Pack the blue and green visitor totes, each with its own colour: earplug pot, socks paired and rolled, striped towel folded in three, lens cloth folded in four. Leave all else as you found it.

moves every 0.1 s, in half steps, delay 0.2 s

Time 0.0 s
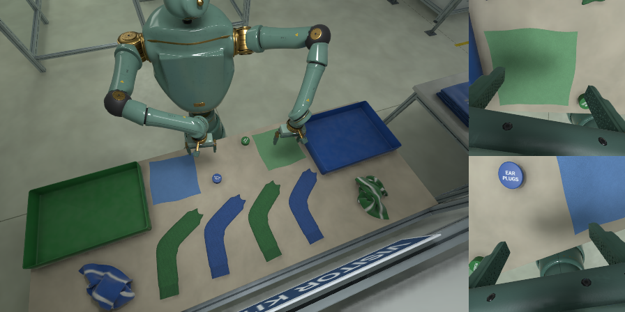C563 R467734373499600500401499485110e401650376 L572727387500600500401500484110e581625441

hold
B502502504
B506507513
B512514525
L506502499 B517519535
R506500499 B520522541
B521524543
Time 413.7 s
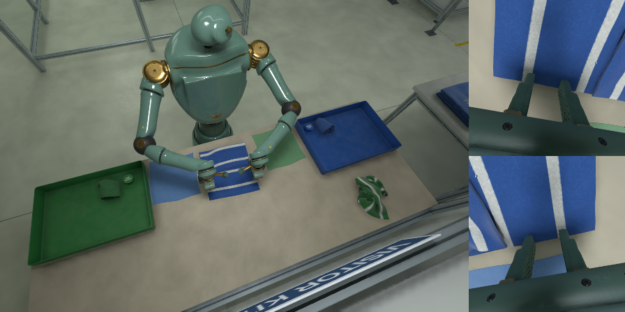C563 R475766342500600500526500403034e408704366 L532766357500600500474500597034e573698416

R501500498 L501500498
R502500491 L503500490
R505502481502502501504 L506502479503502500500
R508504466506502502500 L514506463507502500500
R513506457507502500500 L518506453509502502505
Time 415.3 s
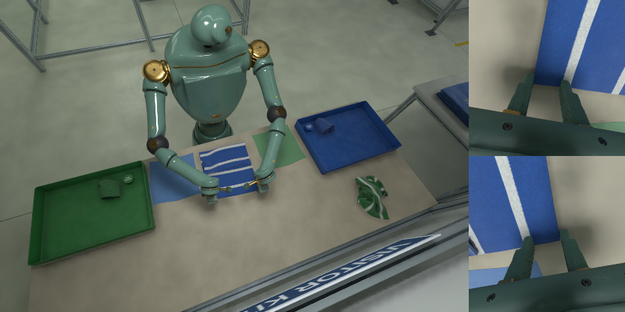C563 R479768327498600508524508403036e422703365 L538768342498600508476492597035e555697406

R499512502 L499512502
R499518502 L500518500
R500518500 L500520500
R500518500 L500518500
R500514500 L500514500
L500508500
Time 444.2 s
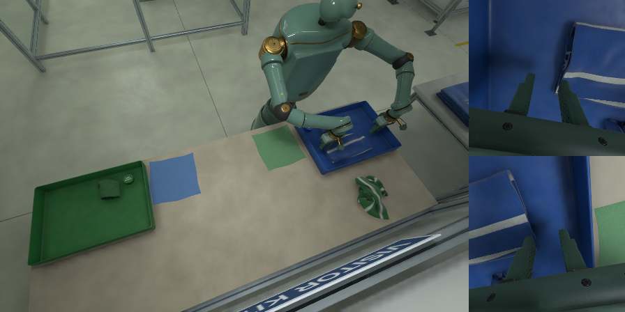C563 R635754398502600500406502466034e563695410 L714754426499600499406498467033e734687496

R533420460482500494500 L499420449485500493500
R534418456480500493500 L500418444482500494500
R536418457480500493500 L498418443480500493500
R534418458482500494504 L501420446480500493505
R530430465484500495500 L501430453484500495500
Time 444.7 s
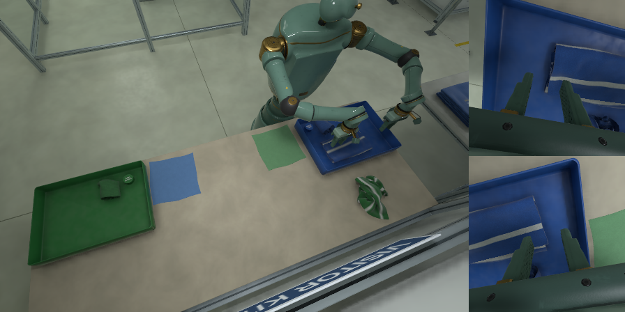C563 R642734389504599488406500466039e568682408 L714734416504599488406500466038e733680492

R522448471486500495500 L500446464488500496496
R514470485492500497497 L499470479492500497500
R504488495496500499500
hold
hold
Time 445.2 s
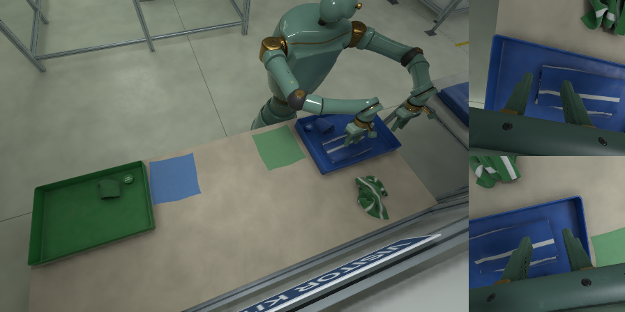C563 R649719381509597476406500466041e574674409 L715719405509597476406500466039e731675487

L499498502
hold
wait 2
L498500499500506497500
L499500494501514496500
L499502489500524493500
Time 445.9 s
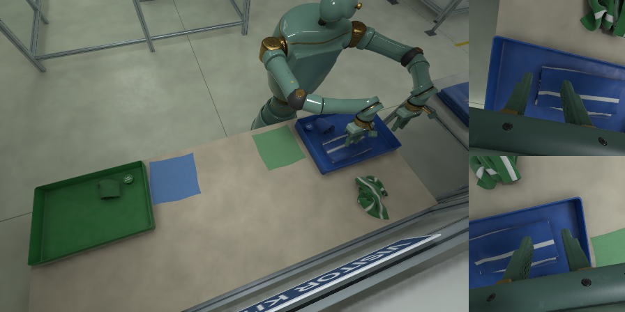C563 R649719381509597475406500466040e574674409 L715719405509597476406500466039e732675487

L498502486502532491500
R500498500 L497502485501536488500
L498500483503536487500
L496502482501536488500
L496502482501536488500
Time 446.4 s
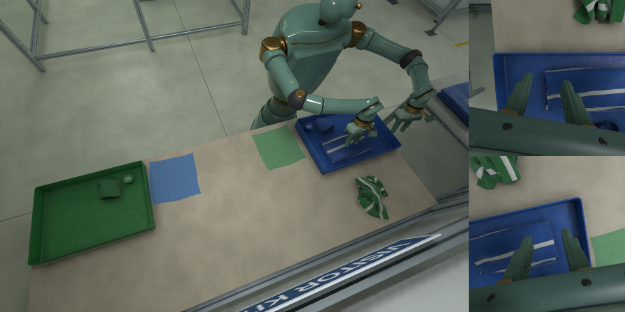C563 R649719381509597475406500466040e574674409 L714719401510596475401508491039e730676485

L498502483501536488500
L498500483501536488500
L498500483501538488500
L498502483501536488500
L495502484503536487500
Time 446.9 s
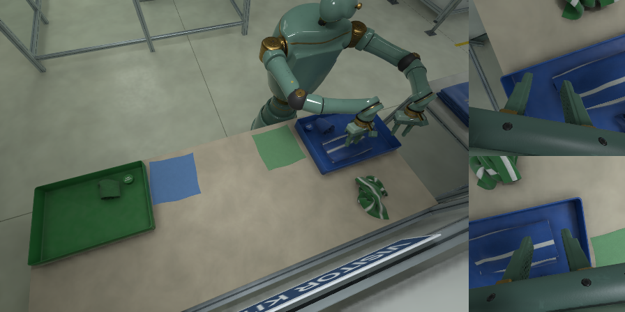C563 R649719381509597475406500466040e574674409 L714720396511596473405518524039e728677481

L495502484503536487500
L498502483501536488500
L498502483503536490500
L498500483501536488500
L496500482501536488503
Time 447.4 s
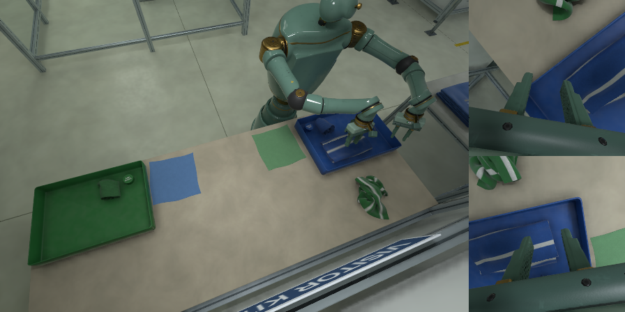C563 R649719381509597475406500466040e574674409 L713721392512595472420526554039e725679477

L495502484501536488500
L495502484501536488495
L496502482501538488500
L498500483501536488500
L498500483501536488500
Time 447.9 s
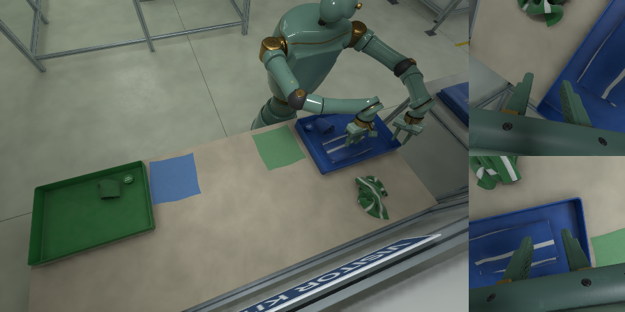C563 R649719381509597475406500466040e574674409 L712721387513595470445532577038e722680474

L496502482501536488500
L496502482501536488500
L495502484501536488500
L497500485501536488500
L498500483501536488500e490494490
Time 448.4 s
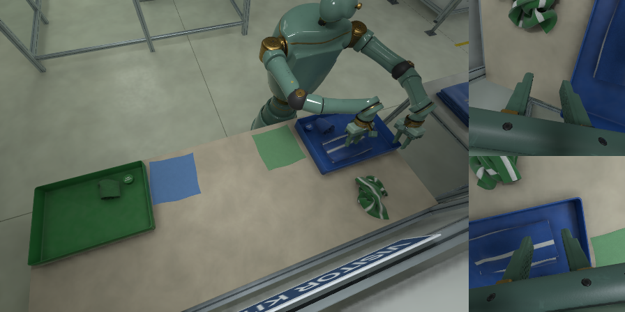C563 R649719381509597475406500466040e574674409 L711722382512594468477534591038e719682471

L496500482501538488500
L495500484501538488500
L495502484501536488500
L496502482501536488500
L498502483501536488500
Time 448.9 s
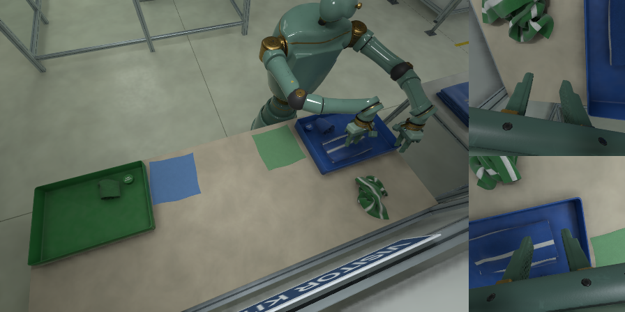C563 R649719381509597475406500466040e574674409 L711723378510594466512533594038e716681468

L497502485501536488500
L495502484501536488500
L496502482501536488500
L496500482501536488500
L497500485501536488503
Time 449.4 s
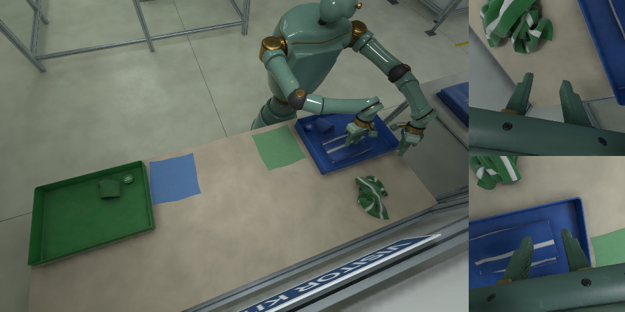C563 R649719381509597475406500466040e574674409 L710724373509593465545528585038e712681464

L495500484501536488500
L497502485501536488496
L495502484501538488500
L498502483501538488500
L495500484501536488500
